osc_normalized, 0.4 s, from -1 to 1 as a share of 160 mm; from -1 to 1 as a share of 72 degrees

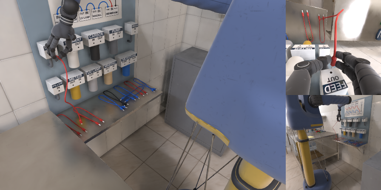R 844 349 1220, 18 35 -92, -14 94 33, 7, tips 0 -15 176, 15 12 178, -15 15 178. Base. Camera -124 678 1644, 58 -58 -57, -69 -73 4

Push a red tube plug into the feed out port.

[0.036, 0.000, -0.011, 0.001, -0.003, 0.003, 1.00, 0.000, 0.000, 0.000, 0.000, 0.000, 0.000, 0.000, 0.000, 0.000, 0.000, 0.000, 0.000]
